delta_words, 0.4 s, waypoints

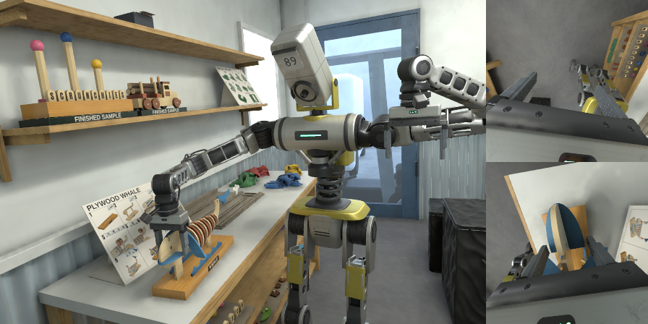R -253 420 931, 0 100 0, -95 0 32, 73. L 422 163 812, 0 100 0, -84 0 55, 110. Base. Camera 553, -2 18 98, 100 9 0

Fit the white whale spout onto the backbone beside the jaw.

R up 9 near 1 tipaway 0 open 1 L right 0 tipaway 0 B500500500
